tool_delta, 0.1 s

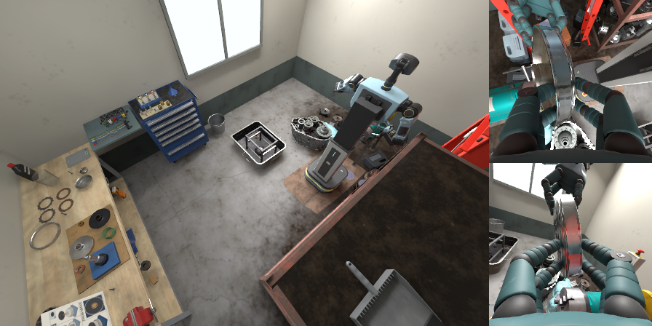R 1326 1419 1350, -43 -2 90, 85 -35 40, 25, tips 18 -20 130, 19 21 131, -19 22 131, -19 -20 131. L 1225 1374 1436, 15 84 -52, -93 -7 -37, 0, tips 19 9 127, 19 -6 126, -19 -7 126, -19 8 127. Base. Camera 2365, -4 84 54, 100 5 0

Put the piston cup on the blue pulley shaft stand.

R504502485499501501501t500498500i500502500m500502500r500498500 L502499499501500500500t500474481i501530477m501531477r500462462 B500500500
